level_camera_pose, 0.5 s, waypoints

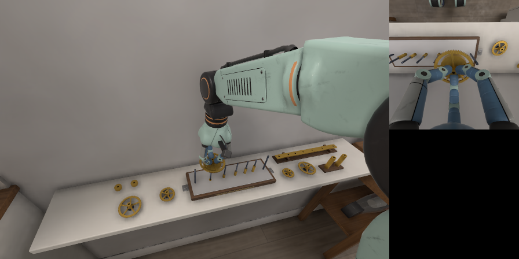R 57 422 368, 0 100 0, -95 0 30, 7, tips 0 -13 146, 10 6 146, -9 5 146. Base. Camera 558, 0 63 78, 100 0 0
R514606342500600500405500530007t500500500i500500500m500500500 B500500500

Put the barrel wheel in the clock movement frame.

R514625342502600500404502529000t500515492i485489490m515489489
